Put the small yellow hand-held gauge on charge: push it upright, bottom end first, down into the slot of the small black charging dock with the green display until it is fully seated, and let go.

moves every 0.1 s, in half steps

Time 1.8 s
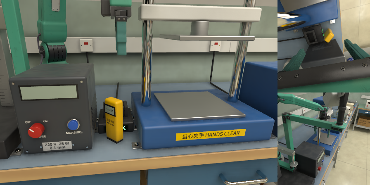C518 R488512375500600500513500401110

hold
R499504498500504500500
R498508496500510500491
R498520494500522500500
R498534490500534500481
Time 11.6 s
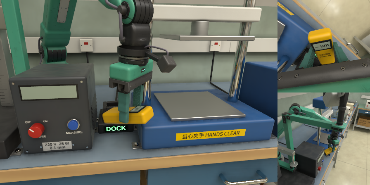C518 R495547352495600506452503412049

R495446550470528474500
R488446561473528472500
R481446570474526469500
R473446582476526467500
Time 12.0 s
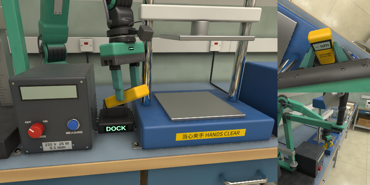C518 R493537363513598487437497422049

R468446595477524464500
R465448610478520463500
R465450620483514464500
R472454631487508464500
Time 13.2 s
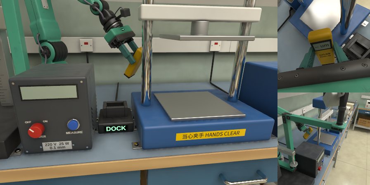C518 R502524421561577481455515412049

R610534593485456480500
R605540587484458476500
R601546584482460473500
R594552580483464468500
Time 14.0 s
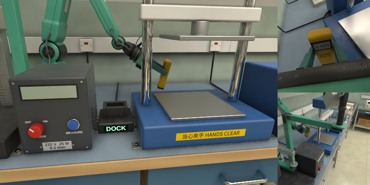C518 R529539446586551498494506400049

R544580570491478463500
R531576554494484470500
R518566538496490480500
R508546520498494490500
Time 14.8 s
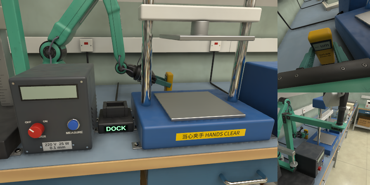C518 R536555456594534506506501400049

R500506500500500500500
hold
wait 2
R504502498
R504498498503502503500
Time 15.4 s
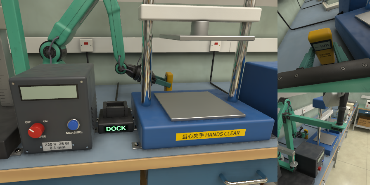C518 R536555456594533506506501400049

R506498498
R504498498503502501519
R502498499500500500500
hold
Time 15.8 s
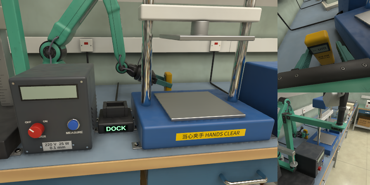C518 R536555456594534506505503400066

hold
hold
R500500500499500507500
R502500499498500516500
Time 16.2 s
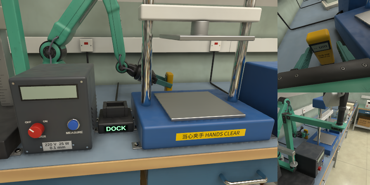C518 R536555456593536505505502400068

R504498500498500531500
R504498500499500544500
R502496499498500553500
R500494500498500557500
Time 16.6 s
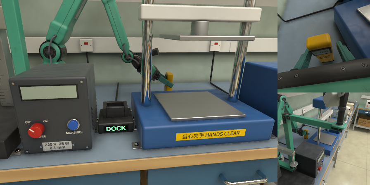C518 R537554456582557505504502400068

R500494500496500558500
R497494499496500558500
R496494500496500558500
R496492500496500558500
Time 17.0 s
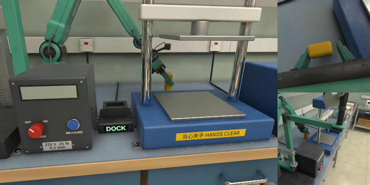C518 R537553456560580503504501400068

R496492500497500560500
R496490500497500560500
R494488500497500560500
R493486499498500557500
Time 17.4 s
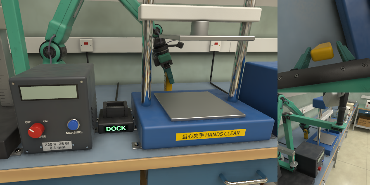C518 R537552456534594502504501400068

R493488499498500553500
R493490499497500546500
R496490500498500538500
R496492500499500529500
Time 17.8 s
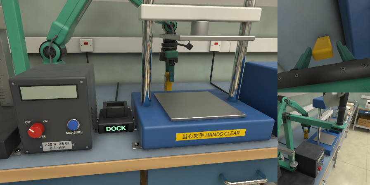C518 R536550456505600500504500400068

R498494501499500518500
R498498501499500509460
R500500500500500504460
R500500500501500502460
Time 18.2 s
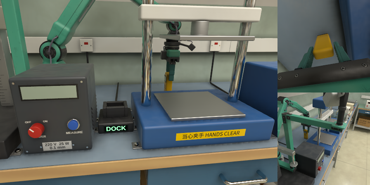C518 R536549456499600500504500400050

R500500500500500500460
R500502500500500500490
R500502500500500500490
R500502500500500500490
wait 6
R500488500
R500472500499500498500
R500436500
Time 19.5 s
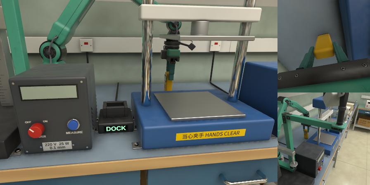C518 R536548456499600500504500400050

R497408497499496498500
R478388488500486500500
R453386474500474500500
R419410460500458500500
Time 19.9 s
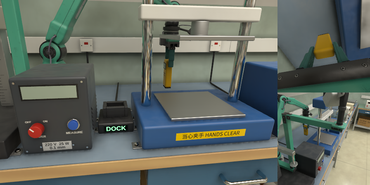C518 R533532454500600500510500401050

R394440446500446500500
R378466440500438500500
R372478436501434502500
R367484436501432502500
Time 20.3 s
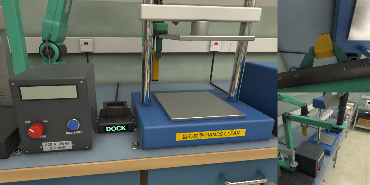C518 R514523445500600500541500409050

R367488436501432502500
R370490430500430500500
R376494424500428500500
R391498413500424500500
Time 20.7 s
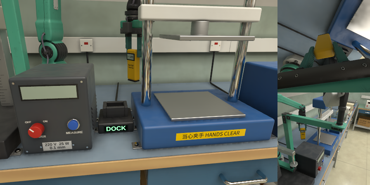C518 R493521434500600500573500432050

R406504403501424502500
R431510390501422502500
R451516382501422502500
R476522378500426500500
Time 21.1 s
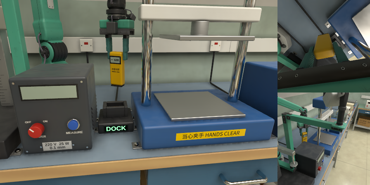C518 R480523417500600500595500469050

R495526377500430500500
R506524394500444500500
R510520418500458500500
R511514448499474498500
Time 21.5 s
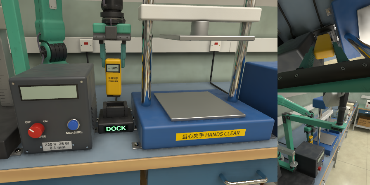C518 R480526399499600500600501503050

hold
hold
hold
hold
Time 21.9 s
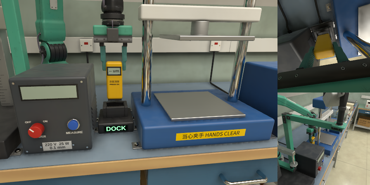C518 R481527396500600500600500509050

R500500500
R500508500
R501518502
R501530502
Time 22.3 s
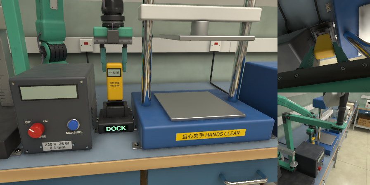C518 R481529396500600500600500509050

R501540502
R500546500
R500546500
R500546500
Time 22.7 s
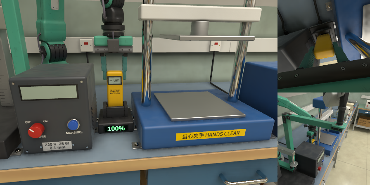C518 R481535396500600500600500508050

R501550502
R501546502
R501536502
R501524502
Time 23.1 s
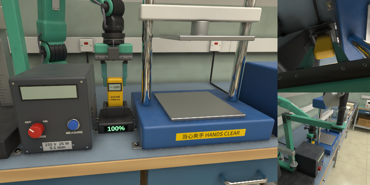C518 R481540396500600500600500508050

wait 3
R500512500
R500502500
R500498500
R500496500
hold
R500494500
hold
hold
R500496500500500500514
hold
hold
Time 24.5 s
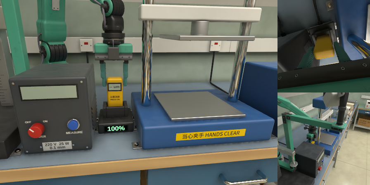C518 R481540396500600500600500508064

hold
R501498502
R501490502
R500474500
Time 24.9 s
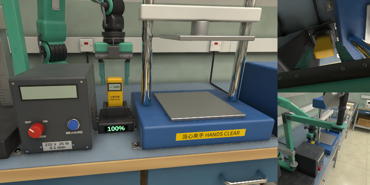C518 R481539396500600500600500508064

R500446500
R500420500
R500402500
R500398500
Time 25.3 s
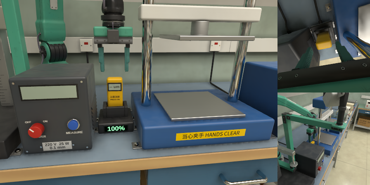C518 R481526396500600500600500508064

R500416500
R500440500
R500466500
hold
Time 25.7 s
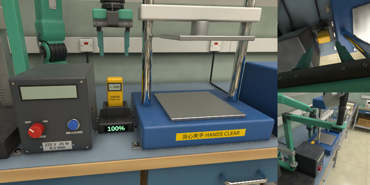C518 R481516396500600500600500508064

hold
hold
hold
hold
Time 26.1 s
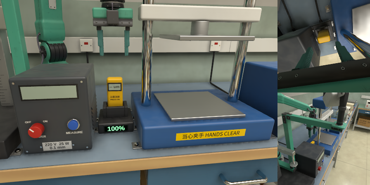C518 R481516396500600500600500508064

hold
hold
hold
hold
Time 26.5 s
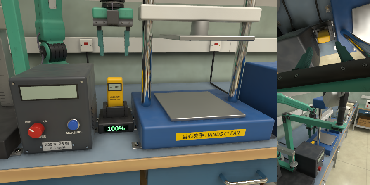C518 R481516396500600500600500508064

done
